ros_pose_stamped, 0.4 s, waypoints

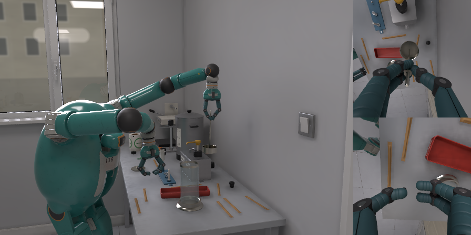R 329 26 139, 8 -1 -100, 75 66 5, 14, tips 0 -17 127, 12 14 129, -12 14 129. L 566 275 385, -1 1 -100, 95 32 0, 0, tips 0 4 146, 12 -5 147, -12 -7 146. Base. Camera 840 -1266 614, -28 95 -15, 96 29 -2
right_pose: {position: {x: 0.3288, y: 0.0256, z: 0.1391}, orientation: {x: 0.409, y: 0.912, z: 0.012, w: 0.038}}
right_gripper: {position: 0.0138}
right_thumb: {thumb_x: 0.0000, thumb_y: -0.0167, thumb_z: 0.1268}
right_index: {index_x: 0.0115, index_y: 0.0143, index_z: 0.1286}
right_middle: {middle_x: -0.0115, middle_y: 0.0143, middle_z: 0.1286}
left_pose: {position: {x: 0.5658, y: 0.2755, z: 0.3846}, orientation: {x: -0.582, y: -0.813, z: -0.001, w: 0.004}}
left_gripper: {position: 0.0000}
left_thumb: {thumb_x: 0.0000, thumb_y: 0.0041, thumb_z: 0.1455}
left_index: {index_x: 0.0115, index_y: -0.0055, index_z: 0.1468}
left_middle: {middle_x: -0.0115, middle_y: -0.0069, middle_z: 0.1464}
base: {forward: 0.0000, left: 0.0000, turn_left: 0.000}

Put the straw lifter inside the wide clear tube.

right_pose: {position: {x: 0.2529, y: 0.0349, z: 0.0420}, orientation: {x: 0.487, y: 0.873, z: 0.004, w: 0.004}}
right_gripper: {position: 0.0212}
right_thumb: {thumb_x: 0.0000, thumb_y: -0.0201, thumb_z: 0.1290}
right_index: {index_x: 0.0115, index_y: 0.0186, index_z: 0.1305}
right_middle: {middle_x: -0.0115, middle_y: 0.0186, middle_z: 0.1305}
left_pose: {position: {x: 0.5557, y: 0.1208, z: 0.4045}, orientation: {x: -0.520, y: -0.854, z: 0.001, w: 0.005}}
left_thumb: {thumb_x: 0.0000, thumb_y: 0.0016, thumb_z: 0.1445}
left_index: {index_x: 0.0115, index_y: -0.0035, index_z: 0.1459}
left_middle: {middle_x: -0.0115, middle_y: -0.0059, middle_z: 0.1460}
base: {forward: 0.0001, left: 0.0000, turn_left: 0.000}
